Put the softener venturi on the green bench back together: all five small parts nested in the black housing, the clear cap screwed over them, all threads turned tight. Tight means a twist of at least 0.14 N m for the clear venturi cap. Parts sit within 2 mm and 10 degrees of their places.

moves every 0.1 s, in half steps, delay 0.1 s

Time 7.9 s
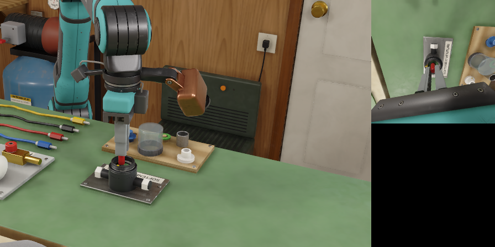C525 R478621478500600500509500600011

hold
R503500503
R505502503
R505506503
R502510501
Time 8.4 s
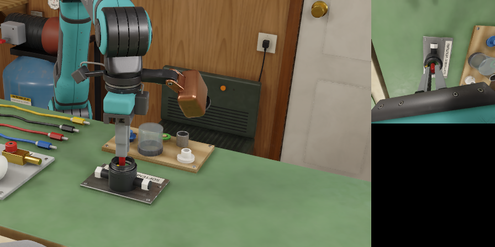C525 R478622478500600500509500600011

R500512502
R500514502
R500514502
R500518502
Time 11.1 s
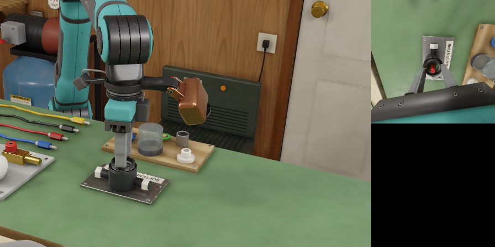C525 R478625478500600500509500600039

R507450521500498500500
R517434551500492500500
R530430585500486500500
R541434611500480500500
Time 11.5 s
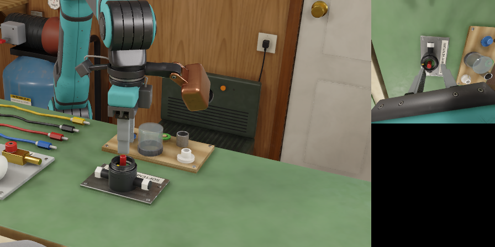C525 R480618482500600500507500600039

R547446626500476500500
R549460634500472500500
R552480638502472500500
R552502638502472500500
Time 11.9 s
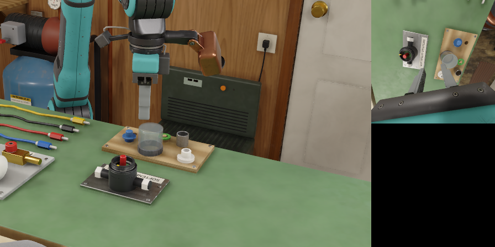C525 R488609505500600499491501600039

R547536626502472500500
R537570606500474498500
R526592578500480498500
R514598546502486500500
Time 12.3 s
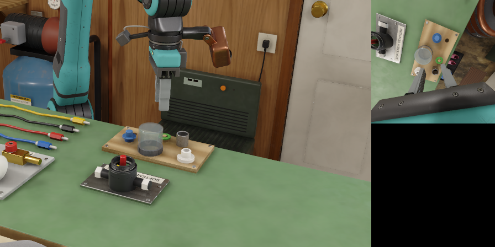C525 R495616522500600499477501597039

R508584523502492500500
R502564508
R499540502
R499520502
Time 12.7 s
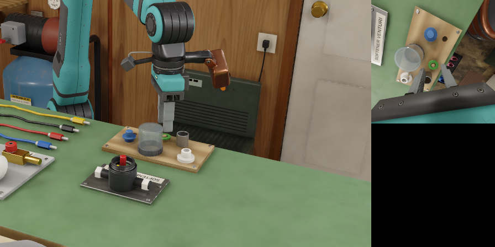C525 R496630526500600500473500596039

R498508500
hold
hold
hold
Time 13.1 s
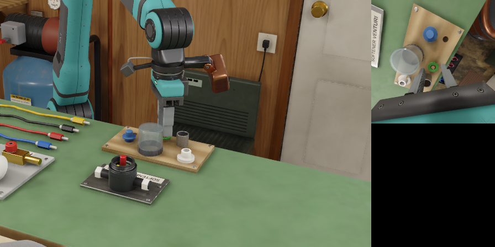C525 R496632526500600500473500596039

R499508502
R500518502
R500522502
R500516500
R498508500
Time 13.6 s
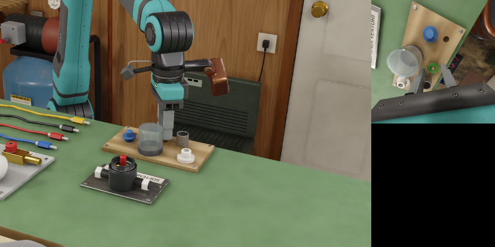C525 R496635526500600500473500596039

hold
hold
hold
R499496502500500500487
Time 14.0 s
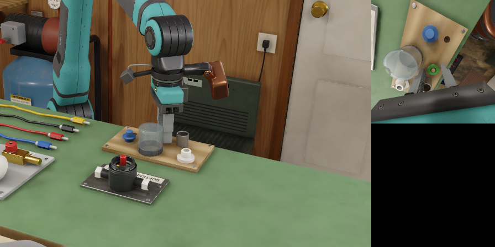C525 R496636526500600500473500596039

hold
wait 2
R500496500
R500480500
R498460500
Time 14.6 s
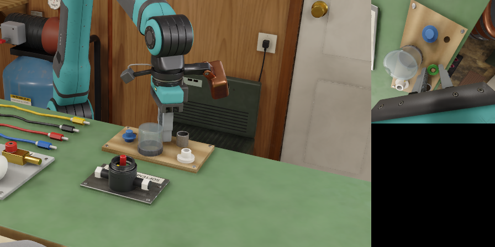C525 R496636526500600500473500596028

R498434500
R495414497
R490394478
R480382455
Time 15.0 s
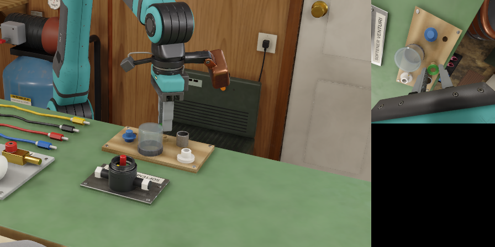C525 R496625525500600500473500596028

R467392420
R458416391
R448454369
R443486358
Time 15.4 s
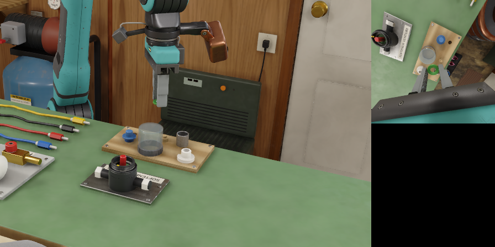C525 R491609512500600500473500596028

R443516356498500500500
R444536362
R453550380
R461556403
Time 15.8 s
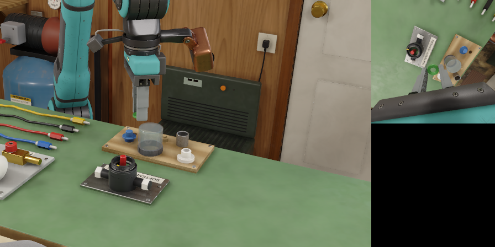C525 R483610492500600500473500596028

R474552437
R486544469
R495528489
R498516499
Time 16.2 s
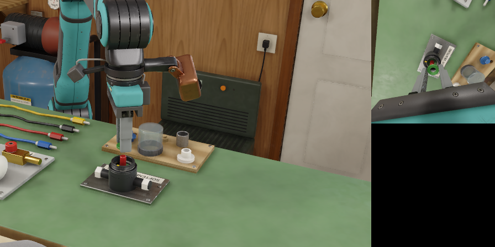C525 R478619479500600500473500596028

R500508500
hold
hold
hold
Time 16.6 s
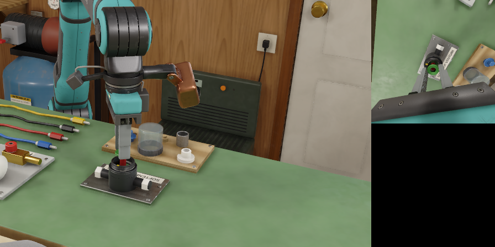C525 R478622478500600500473500596028

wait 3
R501496504
hold
hold
R500498502
R500500502
R500504502
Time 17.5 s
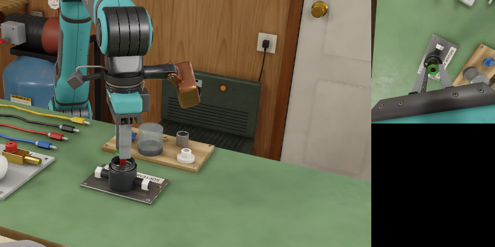C525 R478621478500600500473500596028

R500508502
R499510502
R499512502
R499510502
